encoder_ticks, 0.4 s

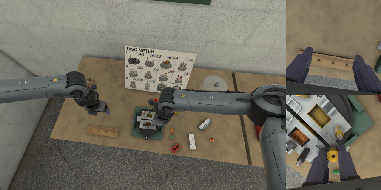R joints 83 17 -116 100 -64 -11 -66, 393 -66 97, 0 0 -100, 84 -54 0, 22. L joints 92 51 -119 115 -64 -10 -29, 395 265 145, 0 0 -100, 0 -100 0, 74. Torso joints 543. Base. Head 7 66. Camera 219 7 833, 40 5 -91, 12 -99 0
2992,2242,731,3188,1324,1920,1302,22,3094,2624,692,3352,1320,1934,1723,74,543,0,0,2048,2128,2799

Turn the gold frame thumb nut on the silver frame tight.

2920,2268,824,3169,1253,1871,1880,12,3090,2622,690,3347,1325,1932,1720,74,546,0,0,2048,2128,2799
